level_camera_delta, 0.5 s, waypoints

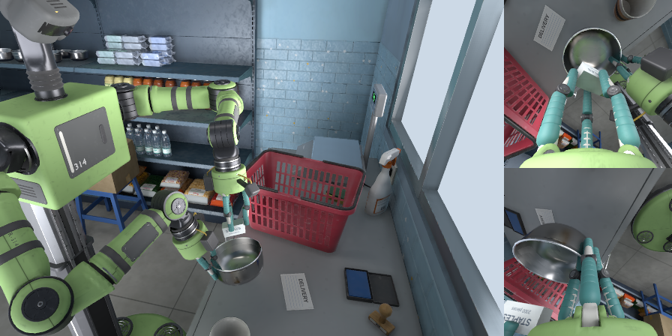R -93 621 556, 39 92 -1, -76 32 -57, 10. L -39 507 618, 12 97 -21, -44 -14 -89, 38. Camera 770, 0 49 87, 100 0 0

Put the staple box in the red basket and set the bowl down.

R500500500500500500490 L584458656503466495496
